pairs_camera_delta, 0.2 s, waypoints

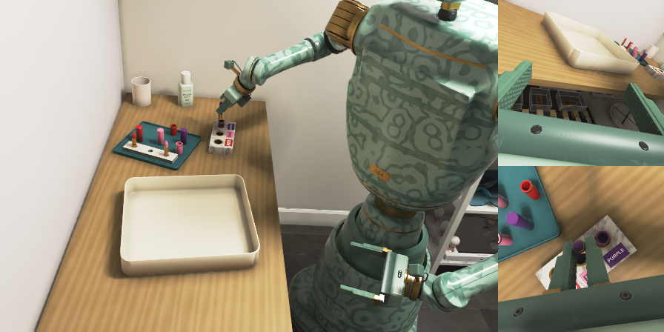R -90 -190 1572, -55 48 69, 49 -48 73, 12. L 232 233 1079, -94 -21 26, 33 -68 65, 110. Camera 904, 9 -80 -59

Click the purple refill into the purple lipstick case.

R: position x=+24 y=+0 z=+19 rotation rx=+0.4 ry=+1.3 rz=+0.7 grip=-3 | L: position x=+0 y=+0 z=+0
